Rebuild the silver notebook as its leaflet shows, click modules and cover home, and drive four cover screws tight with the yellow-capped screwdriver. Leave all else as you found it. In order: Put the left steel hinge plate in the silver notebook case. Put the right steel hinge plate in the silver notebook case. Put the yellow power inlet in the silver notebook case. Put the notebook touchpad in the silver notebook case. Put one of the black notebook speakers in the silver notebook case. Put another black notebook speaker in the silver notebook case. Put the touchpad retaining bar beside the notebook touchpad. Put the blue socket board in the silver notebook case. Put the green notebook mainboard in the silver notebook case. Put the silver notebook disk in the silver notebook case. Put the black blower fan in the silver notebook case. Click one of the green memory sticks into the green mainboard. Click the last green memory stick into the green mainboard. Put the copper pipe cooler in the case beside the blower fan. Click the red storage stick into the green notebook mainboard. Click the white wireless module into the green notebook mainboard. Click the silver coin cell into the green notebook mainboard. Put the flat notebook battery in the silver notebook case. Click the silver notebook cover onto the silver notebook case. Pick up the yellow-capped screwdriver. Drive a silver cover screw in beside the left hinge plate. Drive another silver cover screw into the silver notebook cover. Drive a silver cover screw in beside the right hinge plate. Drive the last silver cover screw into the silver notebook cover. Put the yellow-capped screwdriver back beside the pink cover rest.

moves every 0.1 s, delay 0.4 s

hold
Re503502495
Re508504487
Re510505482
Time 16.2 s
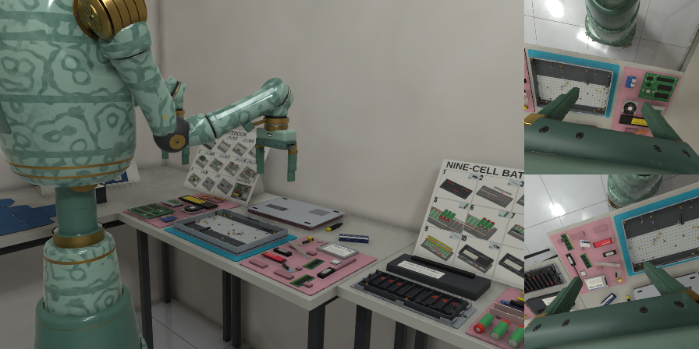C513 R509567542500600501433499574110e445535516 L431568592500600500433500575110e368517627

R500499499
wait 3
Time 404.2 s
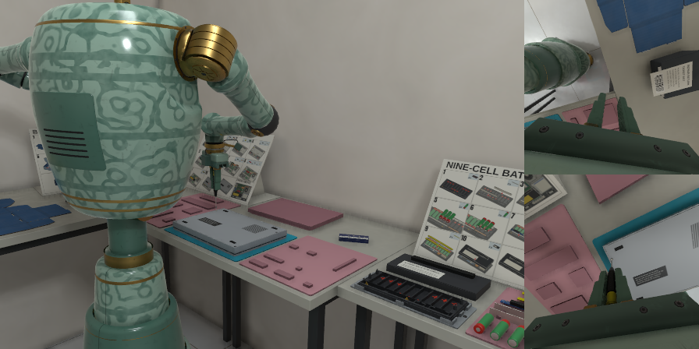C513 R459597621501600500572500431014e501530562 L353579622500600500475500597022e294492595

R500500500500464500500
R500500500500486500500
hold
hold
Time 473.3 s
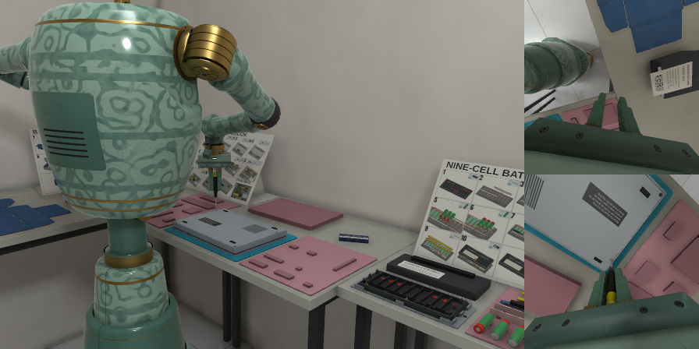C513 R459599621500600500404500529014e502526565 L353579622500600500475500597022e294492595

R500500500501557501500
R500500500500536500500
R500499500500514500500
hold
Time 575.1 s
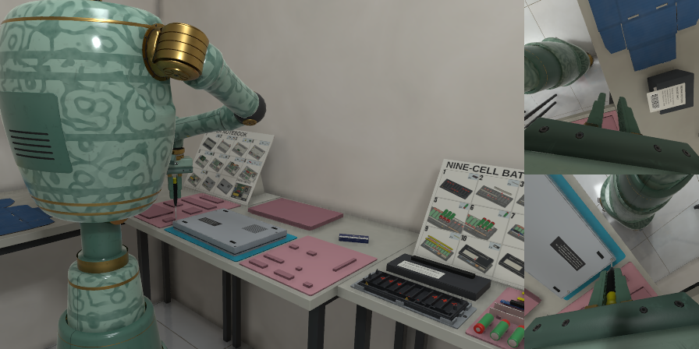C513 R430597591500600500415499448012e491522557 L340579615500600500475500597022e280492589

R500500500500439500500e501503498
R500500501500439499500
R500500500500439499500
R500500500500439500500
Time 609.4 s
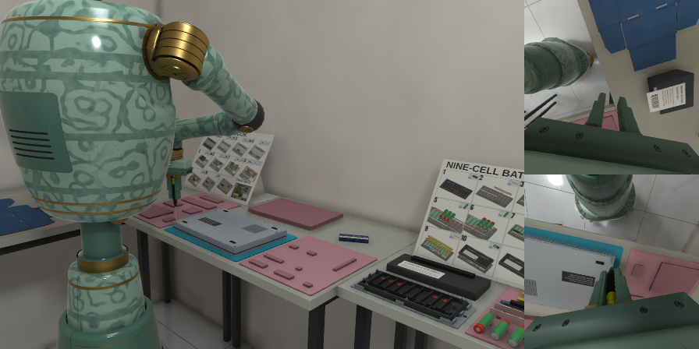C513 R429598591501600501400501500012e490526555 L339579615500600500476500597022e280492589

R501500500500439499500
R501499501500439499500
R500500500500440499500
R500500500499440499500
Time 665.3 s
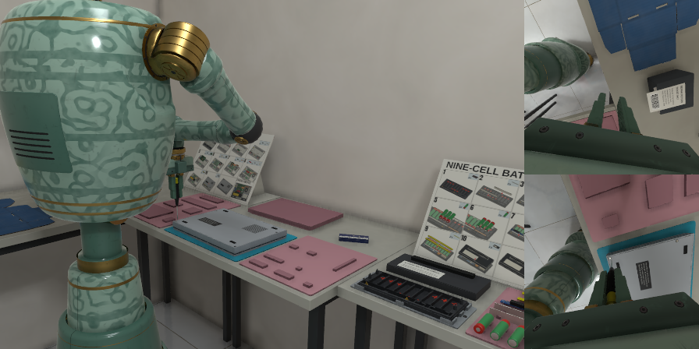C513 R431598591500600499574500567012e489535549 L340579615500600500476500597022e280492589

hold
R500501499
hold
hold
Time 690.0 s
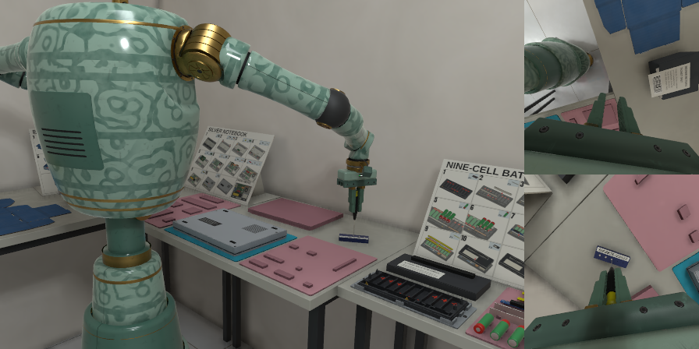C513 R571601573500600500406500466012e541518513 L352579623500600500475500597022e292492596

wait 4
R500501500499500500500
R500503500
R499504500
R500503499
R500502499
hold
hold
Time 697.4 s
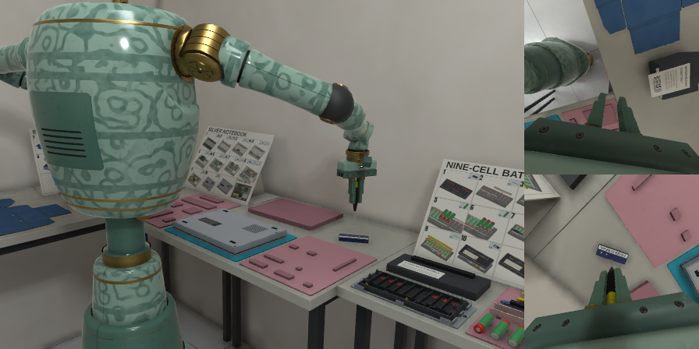C513 R571594573501600499406500466012e542515511 L352579623500600500475500597022e292492596

B485511499
B476516498
B473518498
R498498498 B478515498
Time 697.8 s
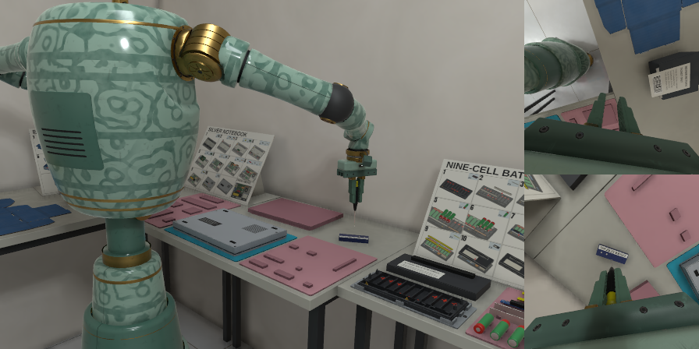C513 R570595573500600499406500466012e541515510 L352579623500600500475500597022e291492595

B486510499
hold
hold
hold
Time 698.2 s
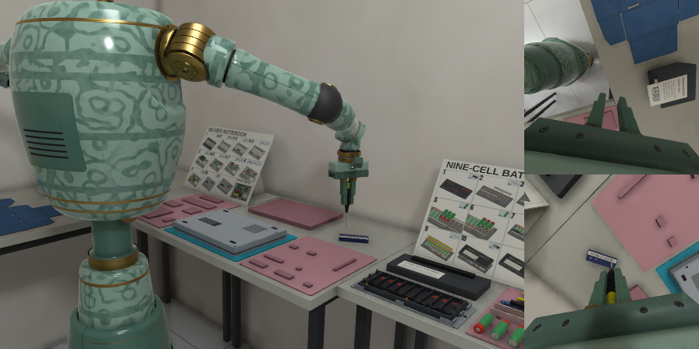C513 R560594566501600500406501467012e531515504 L342579617500600500475500597022e282492590

hold
hold
hold
hold
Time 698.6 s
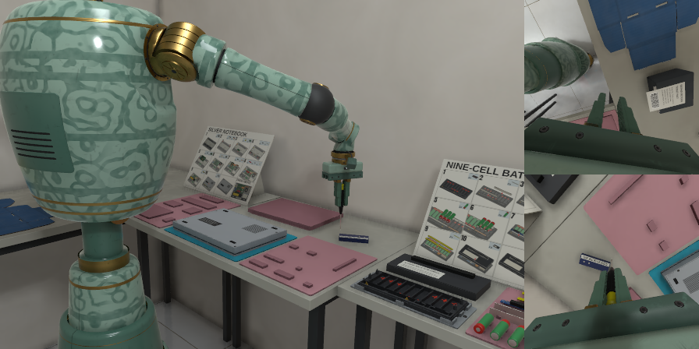C513 R559595565500600499406500467012e529515503 L340579616500600500475500597022e280492589

hold
hold
R498499500
R491500500500501500500
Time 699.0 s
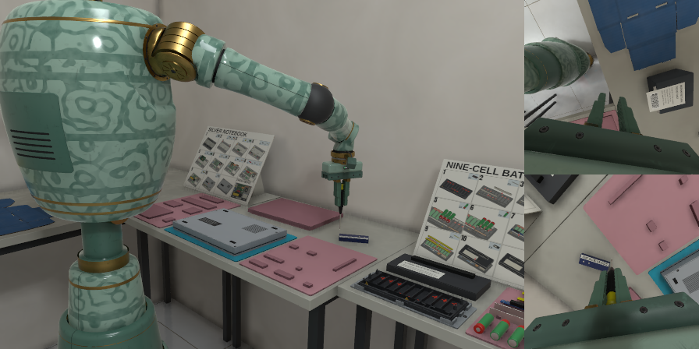C513 R559594565501600499406500467012e529515503 L340579616500600500475500597022e280492589

R482500501500503500500
R470499502500505500500
R459499503500506500500
R453500503500507500500
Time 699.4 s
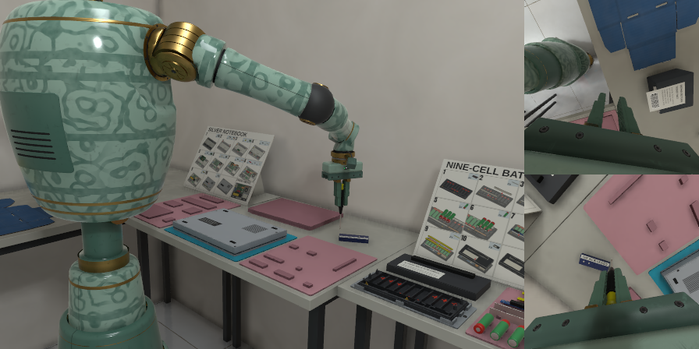C513 R557594565501600499406500467012e529515502 L340579616500600500475500597022e280492589

R450500503500507501500
R449499504500508501500
R450500503500508501500
R451500503500507501500
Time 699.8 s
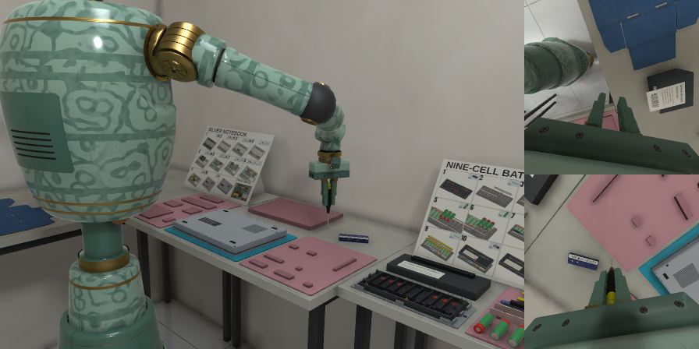C513 R542594566502600499403501475012e530515499 L340579616500600500475500597022e280492589

R455500503500506501500
R466501502500505501500
R479501502500503500500
R490501501500502500500
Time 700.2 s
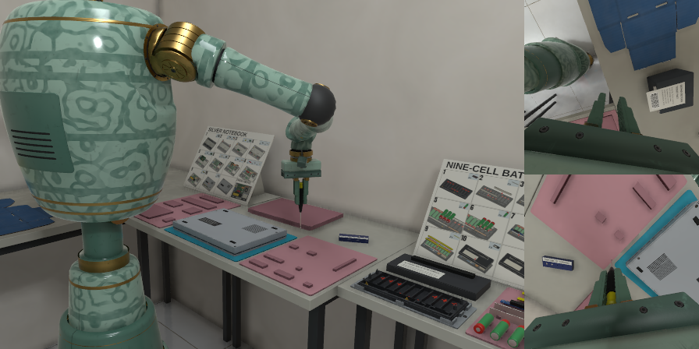C513 R523594567501600499401501485012e529516499 L340579616500600500475500597022e280492589

R497500500
hold
hold
hold
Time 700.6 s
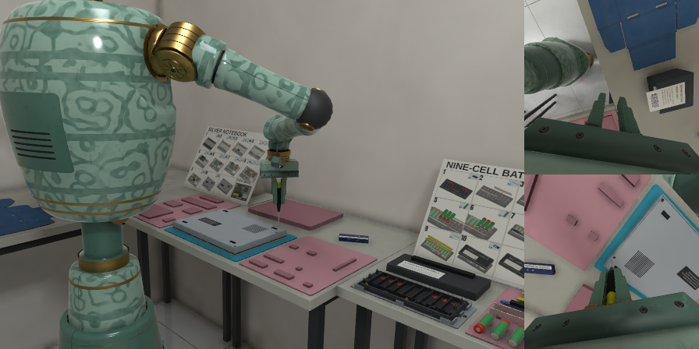C513 R511594568501600499400501492012e528519502 L340579616500600500475500597022e280492589

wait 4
R500500499500476500500
R500500499499452500500
R500500500499442500500
R500500500500442500500
R500501500500442500500
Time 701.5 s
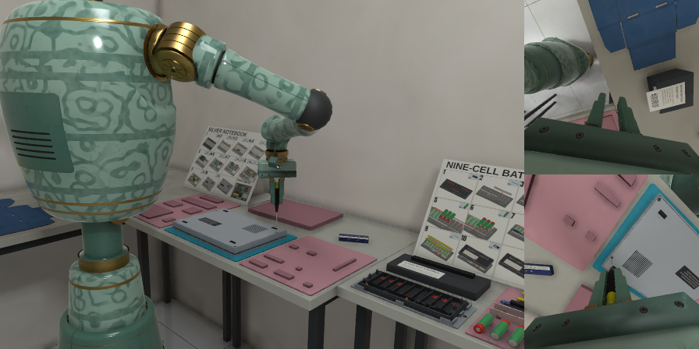C513 R510595568501600499401501489012e528519501 L340579616500600500475500597022e280492589

R501500500500442500500
R500500501500442500500
R500500501500442500500
R500500500500441500500
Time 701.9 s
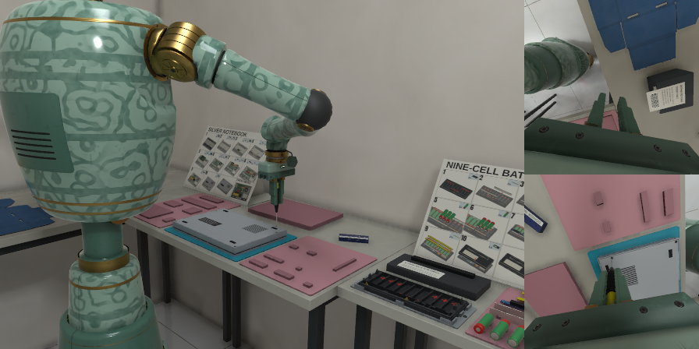C513 R510595568501600500442500419012e528519501 L340579616500600500475500597022e280492589

R500500500500441500500
R500500500499442499500
R500500501499442499500
R499500501499441500500
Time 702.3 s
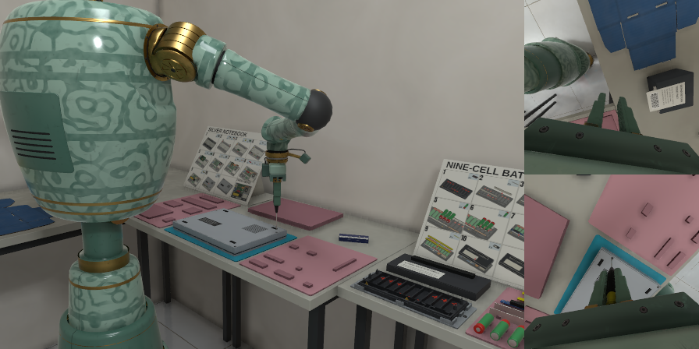C513 R511595569500600501523501403012e528519501 L340579616500600500475500597022e280492589

R499500500500441500500
R499500500500442500500
R499500500500446500500
R499500500500466500500
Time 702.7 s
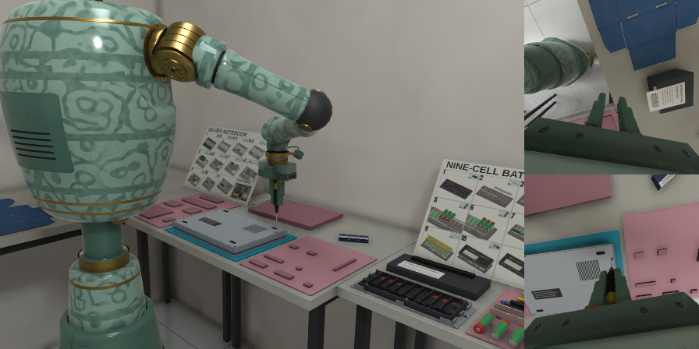C513 R511595569500600500588500453012e528519501 L340579616500600500475500597022e280492589

R500500499500487500500
hold
hold
R500500500500500500500
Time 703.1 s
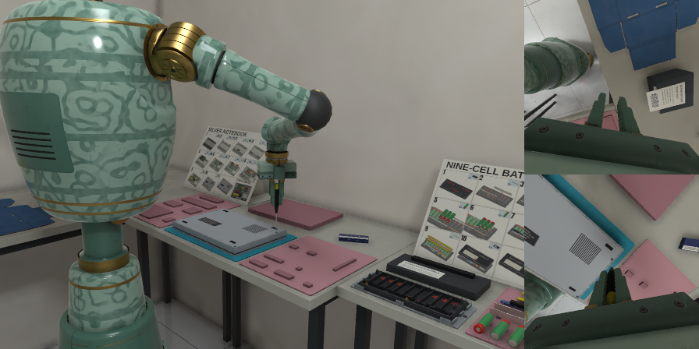C513 R510595569500600501595500530012e528519501 L340579616500600500475500597022e280492589

hold
hold
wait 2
R499503498500499500500
R499506497
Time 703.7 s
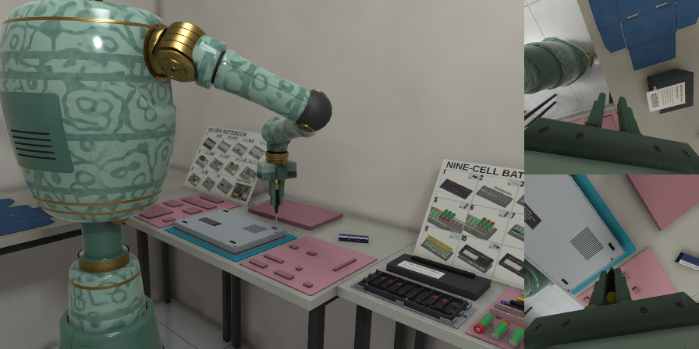C513 R510596569499600501594500535012e528519501 L340579616500600500475500597022e280492589

R499507498
R499505499
hold
R500501499
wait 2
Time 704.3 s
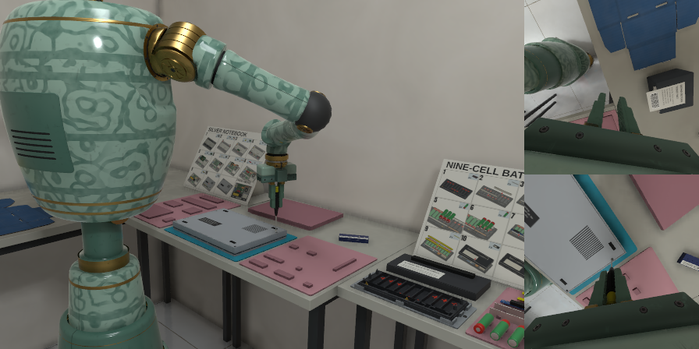C513 R510598568499600501593500536012e528520501 L340579616500600500475500597022e280492589

hold
hold
hold
hold
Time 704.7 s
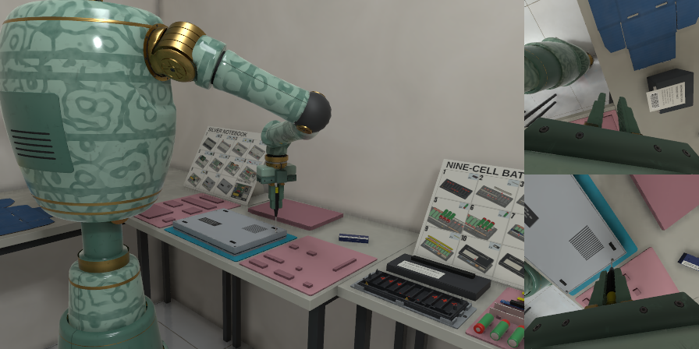C513 R510598568499600501593500536012e528520501 L340579616500600500475500597022e280492589

hold
R501500500
R502498500
hold
R501500500
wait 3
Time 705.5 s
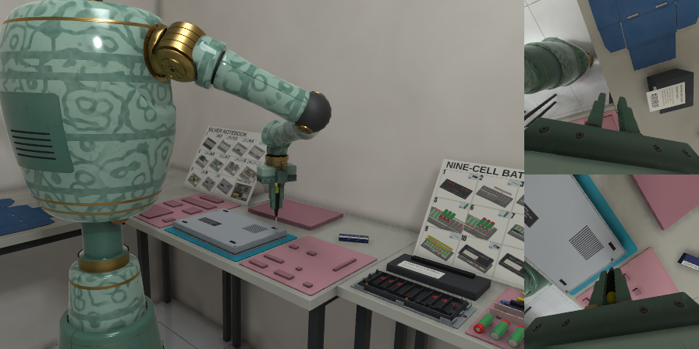C513 R510598568499600501593500536012e528520501 L340579616500600500475500597022e280492589

R500500500
hold
R499500500
hold
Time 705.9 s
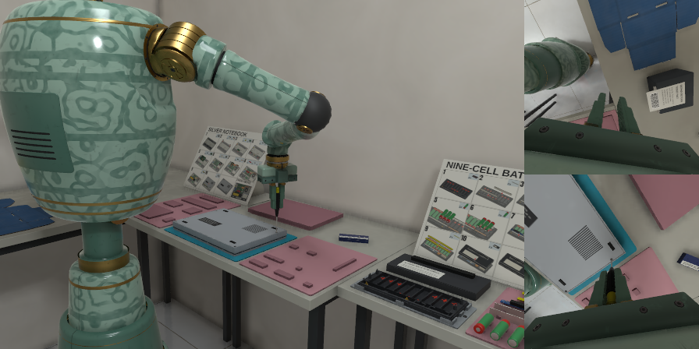C513 R511598568499600501593500536012e528520501 L340579616500600500475500597022e280492589

R499501500
hold
hold
hold
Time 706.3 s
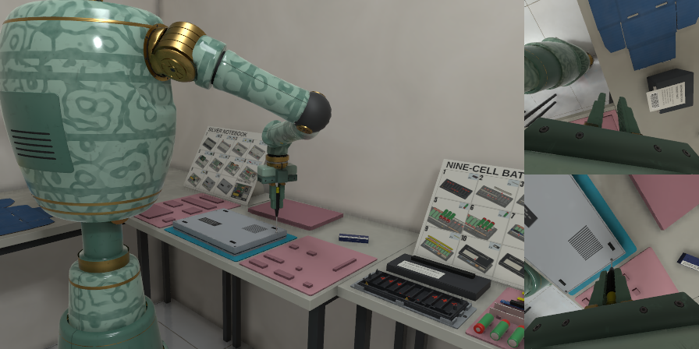C513 R510598568500600501593500536012e528520501 L340579616500600500475500597022e280492589

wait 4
R500500500
R500498499
hold
R500500500
hold
hold
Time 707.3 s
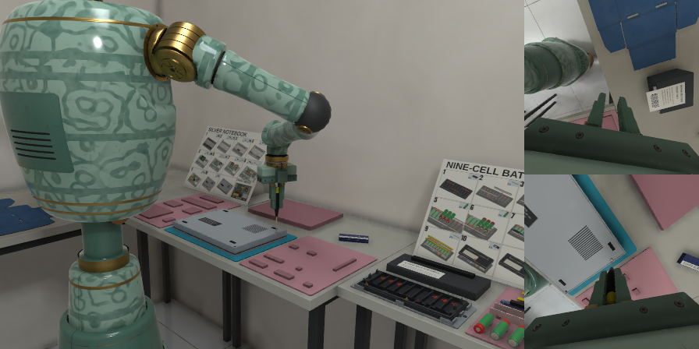C513 R510598568500600501593500536012e528520501 L340579616500600500475500597022e280492589

hold
R500500499
hold
R500500500
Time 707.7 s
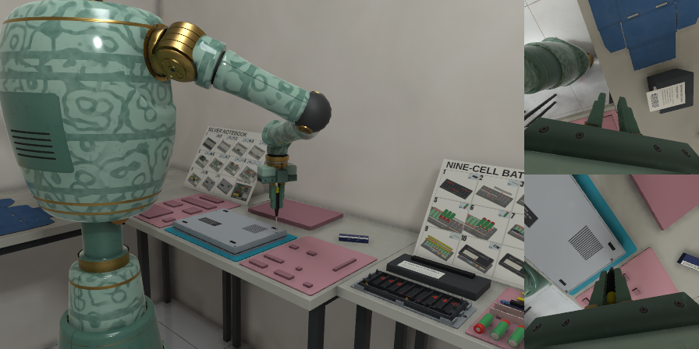C513 R510598568499600501593500536012e528520501 L340579616500600500475500597022e280492589

hold
R500501500
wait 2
R500500500
R500500500499504500500
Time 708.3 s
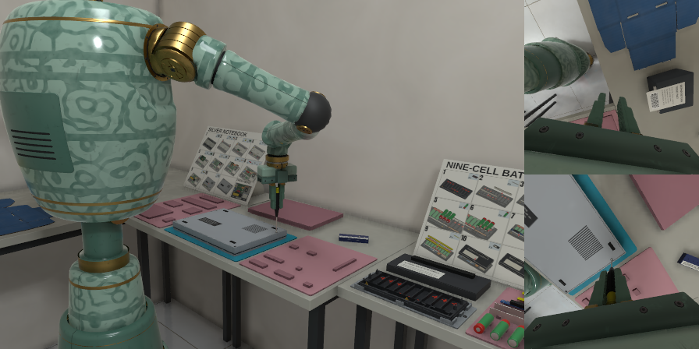C513 R510598568499600501593500536012e528520501 L340579616500600500475500597022e280492589

R500500500500525500500
R500500499501547500500
R500500499501558500500e501498500
R500500499501561500500
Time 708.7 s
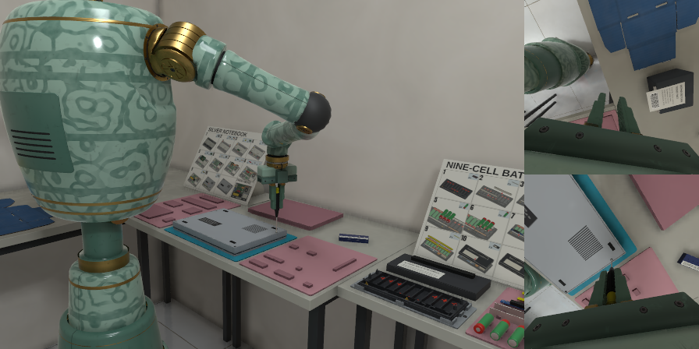C513 R510598568499600500594500534012e527520501 L340579616500600500475500597022e280492589

R500500500501561500500
R500500500501561500500
R500500499501561500500
R500500499501561500500
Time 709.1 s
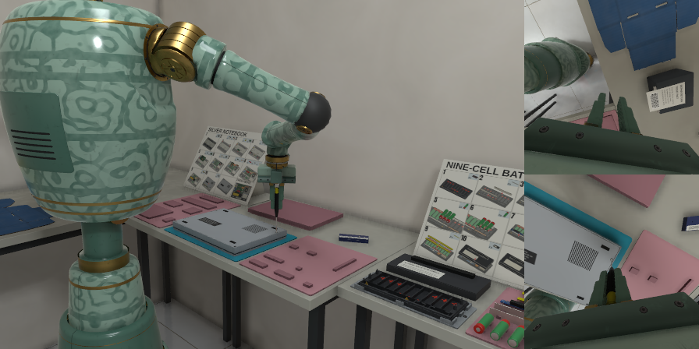C513 R510598568500600501595500469012e528520501 L340579616500600500475500597022e280492589

R500500499500560501500
R500500500500561501500
R500500500500561501500
R500499500500561500500
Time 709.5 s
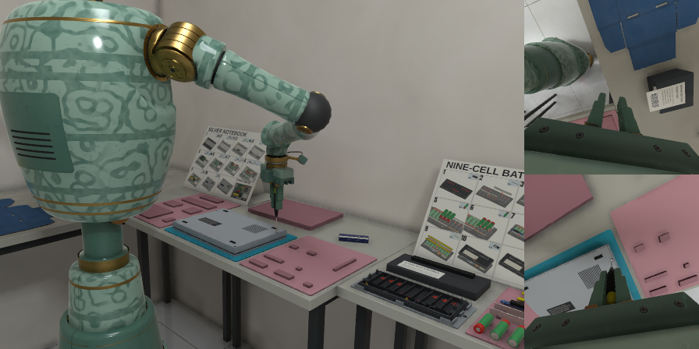C513 R510598568501600501535501406012e528520501 L340579616500600500475500597022e280492589

R500499500500560500500
R499500501500560500500
R499500501501561500500
R499500500501561499500
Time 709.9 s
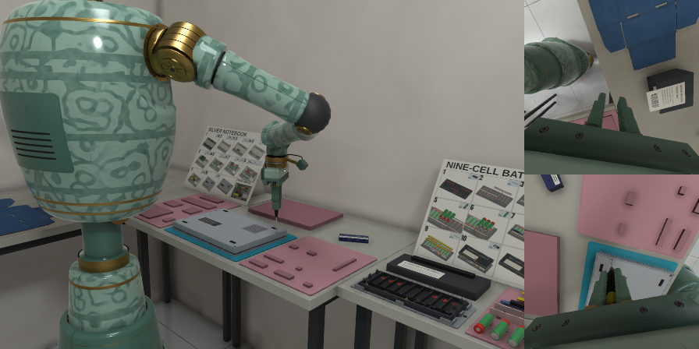C513 R510598568500600500450500414012e527521501 L340579616500600500475500597022e280492589

R500500499501561499500
R500500499501561500500
R500500500501561501500
R500500500501561500500
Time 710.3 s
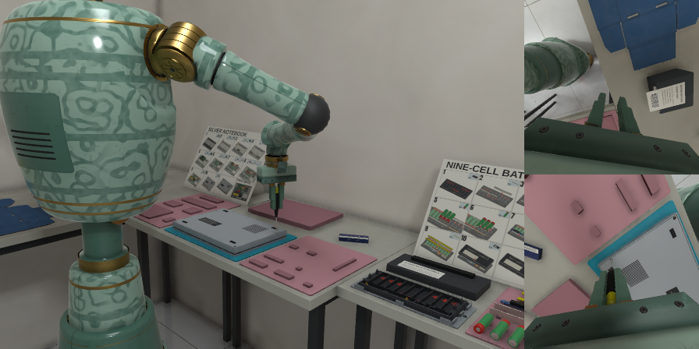C513 R510598568501600499400501495012e527521501 L340579616500600500475500597022e280492589

R500500500501561500500e501497501
R500500500501560500500
R501500500501561501500
R500500500501557501500
